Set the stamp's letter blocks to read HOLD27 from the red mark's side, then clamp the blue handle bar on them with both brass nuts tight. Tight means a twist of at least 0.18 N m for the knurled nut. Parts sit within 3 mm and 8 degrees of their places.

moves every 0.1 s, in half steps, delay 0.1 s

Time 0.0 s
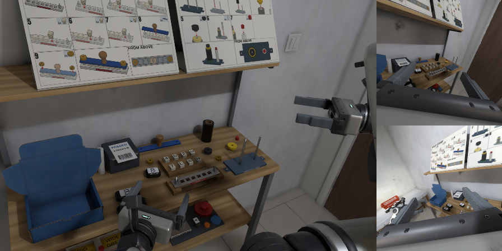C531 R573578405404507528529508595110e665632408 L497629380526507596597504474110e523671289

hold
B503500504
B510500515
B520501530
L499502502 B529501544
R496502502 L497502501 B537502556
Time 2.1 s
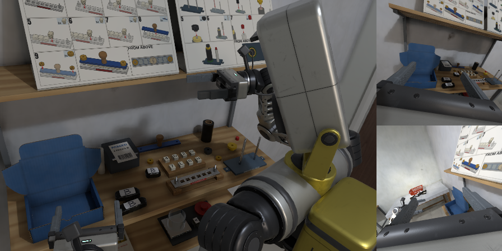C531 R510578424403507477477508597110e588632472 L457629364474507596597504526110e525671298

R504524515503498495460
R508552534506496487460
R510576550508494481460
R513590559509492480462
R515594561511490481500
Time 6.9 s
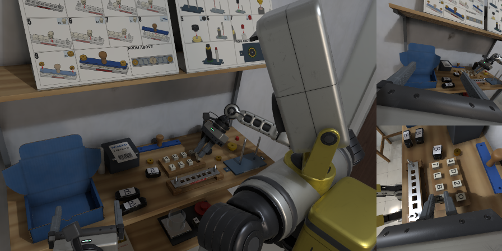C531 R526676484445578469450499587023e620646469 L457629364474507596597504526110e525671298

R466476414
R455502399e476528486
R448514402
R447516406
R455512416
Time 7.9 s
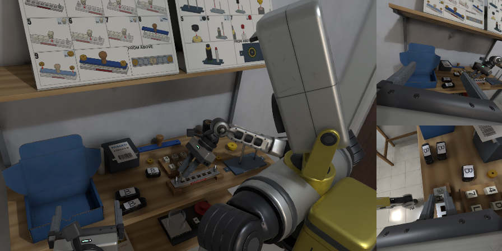C531 R511678452445578469450500587023e611653464 L457629364474507596597504526110e524672298

hold
R500500500
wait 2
R499506502
R497512501
R497518501
R500520500
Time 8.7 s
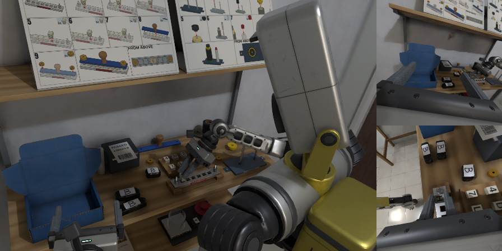C531 R511679453445578469450500587023e611653464 L457629364474507596597504526110e525672298

R500520500
R500518500
R500512500
R500508500
hold
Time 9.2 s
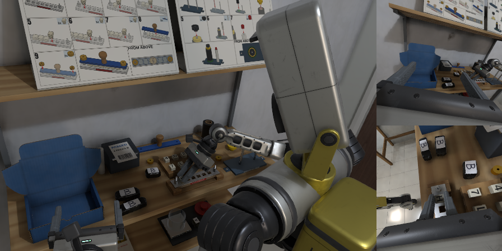C531 R511684453445577469450500587023e611654463 L457629364474507596597504526110e525672298

hold
R500502500
R500498500
R500488500
R500478500
R500474500
R500478500
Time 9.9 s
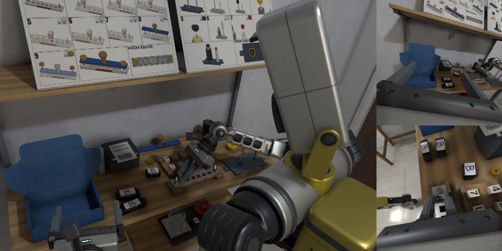C531 R511681453445578469450500587023e611654463 L457629364474507596597504526110e525672298

R499486502
R501494503
R500498500
hold
hold
R500500500
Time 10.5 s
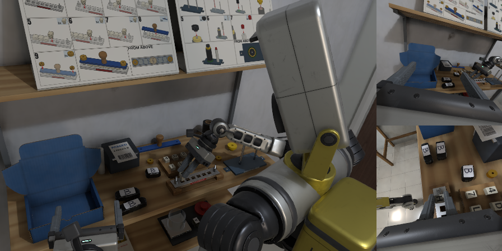C531 R511678453445578469450500587023e611653464 L457629364474507596597504526110e524672298

hold
R500502500
R500508500
R500516500
R500522500
R501522498
R501520498500502500500
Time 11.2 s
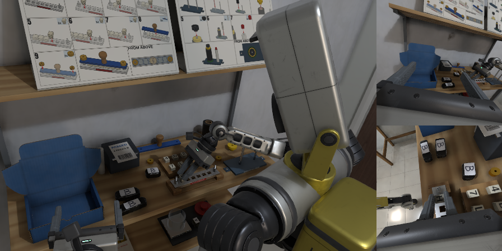C531 R511682453445578469450500587023e611654463 L457629364474507596597504526110e524672298

R500516500
R500510500
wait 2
R500504500
R500498500
R500490500
R500478500
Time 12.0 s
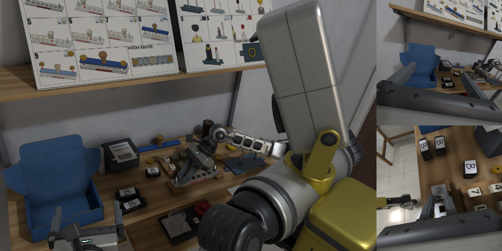C531 R511684453445578469451500587023e612654463 L457629364474507596597504526110e525672298

R500476500
R500478500
R500486500
R500492500
hold
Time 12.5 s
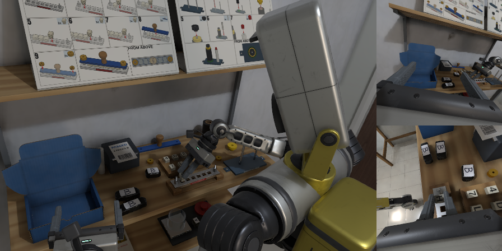C531 R511679452445578469451500587023e611653464 L457629364474507596597504526110e524672298

hold
hold
R500504500
R500508500
R500514500
R500520500
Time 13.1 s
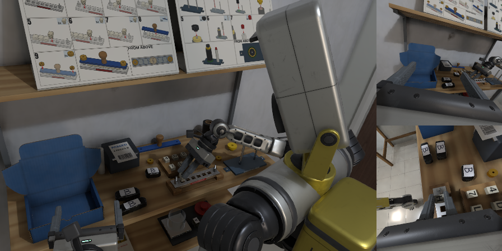C531 R511679453445578469451500587023e611653464 L457629364474507596597504526110e524672298

R500524500499500502500
R500522500
R500514500
R500508500
hold
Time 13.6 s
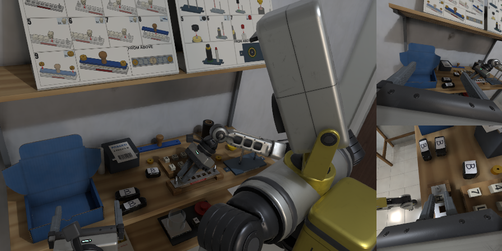C531 R511684453444577469451500587023e612654463 L457629364474507596597504526110e524672298

hold
R500504500
R500498500
R500490500
R500480500
R500476500
R500478500
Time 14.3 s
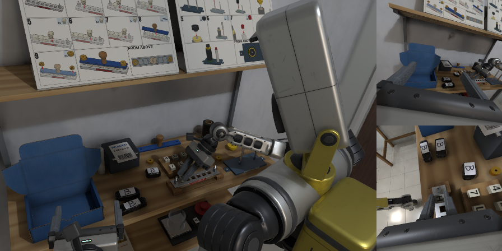C531 R511681452444577469451500587023e612653464 L457629364474507596597504526110e524672298

R500486500
R500492500
hold
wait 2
R500502500
R500506500
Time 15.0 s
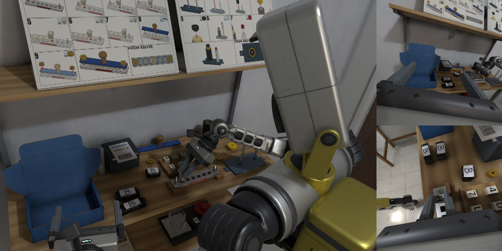C531 R511678452444577469451500587023e611653464 L457629364474507596597504526110e524672298

R500512500
R500518500e498508492
R501520503e500510490
R501518503501500498500
R500514500
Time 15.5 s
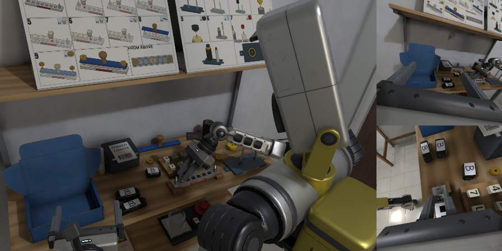C531 R511682453445577469451500587023e611654463 L457629364474507596597504526110e525671298

hold
R500502500
hold
hold
R500500500500500500511
hold
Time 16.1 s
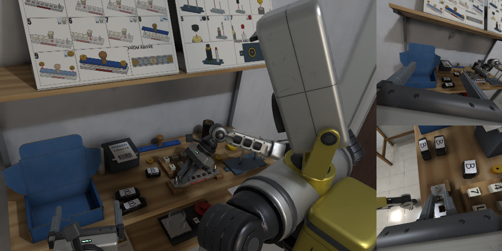C531 R511684453445578469451500587024e611655462 L457629364474507596597504526110e525671298

hold
hold
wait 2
R500478500
R503460507500500500503
R507462536499500502500
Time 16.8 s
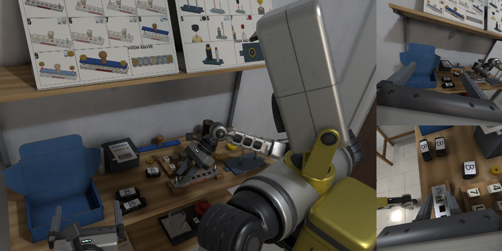C531 R511681453445578469451500587034e611654463 L457629364474507596597504526110e525671298

R513478569
R519492593
R521500604
R524504608
R522504607499500502500
